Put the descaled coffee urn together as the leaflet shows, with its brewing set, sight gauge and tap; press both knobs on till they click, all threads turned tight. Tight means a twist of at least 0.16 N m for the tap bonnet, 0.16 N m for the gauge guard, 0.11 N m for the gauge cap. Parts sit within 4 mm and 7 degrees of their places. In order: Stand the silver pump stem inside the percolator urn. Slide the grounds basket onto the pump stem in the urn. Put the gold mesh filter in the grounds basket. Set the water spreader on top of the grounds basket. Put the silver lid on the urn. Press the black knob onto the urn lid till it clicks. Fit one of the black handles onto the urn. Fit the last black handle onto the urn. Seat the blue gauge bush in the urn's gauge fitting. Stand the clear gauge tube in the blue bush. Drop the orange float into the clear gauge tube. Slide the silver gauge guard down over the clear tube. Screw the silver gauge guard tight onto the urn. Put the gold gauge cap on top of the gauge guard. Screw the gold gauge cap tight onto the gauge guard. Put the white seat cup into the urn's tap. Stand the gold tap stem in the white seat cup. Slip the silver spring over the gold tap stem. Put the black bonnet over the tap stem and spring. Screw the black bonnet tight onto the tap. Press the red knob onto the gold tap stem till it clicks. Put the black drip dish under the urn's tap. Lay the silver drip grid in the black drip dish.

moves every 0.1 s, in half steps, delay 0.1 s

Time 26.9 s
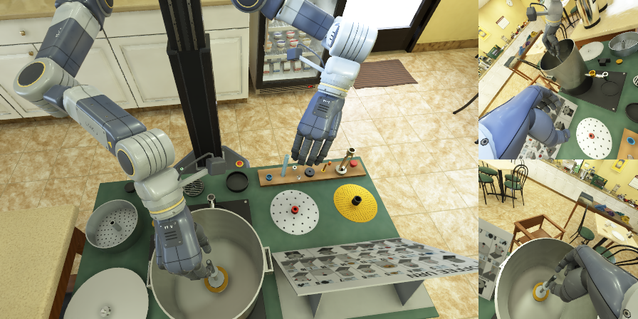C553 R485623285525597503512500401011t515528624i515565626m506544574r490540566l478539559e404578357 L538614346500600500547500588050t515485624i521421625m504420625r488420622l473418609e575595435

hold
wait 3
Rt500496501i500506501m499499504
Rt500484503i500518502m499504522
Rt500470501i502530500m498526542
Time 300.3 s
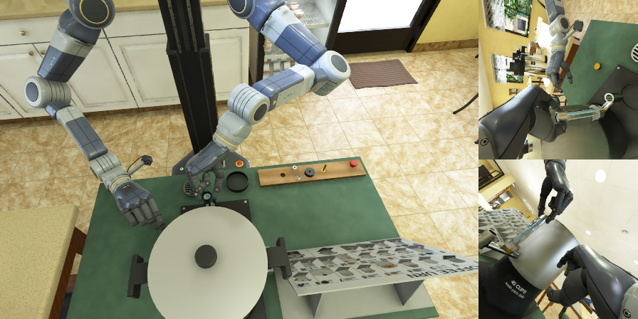C553 R447654313548561437554423466030t515515624i515578625m507544574r490540566l479539559e355619404 L481632324504582443600499505009t515470623i515435625m507456565r490460558l479460553e561603403

L510500499502582500500m500499498r500499499l500499499
L510500497500588502500
L508500497500592502500
L509500495500592500500r499498499
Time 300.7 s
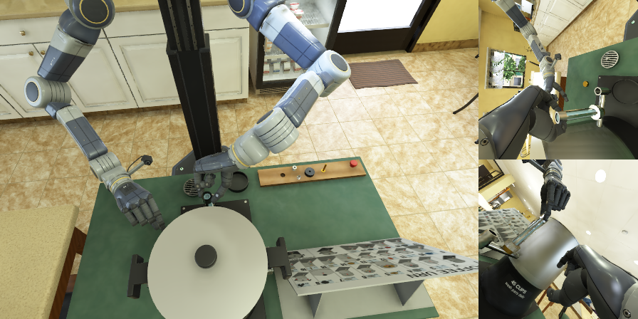C553 R447654313548561437554423466030t515515624i515578625m507544574r490540566l479539559e355619404 L481632323466582454581500441009t515469623i515435625m507455563r490459556l478459551e554598392

L506500497502580500500
L502498498502546500500e451462451
hold
L502498504
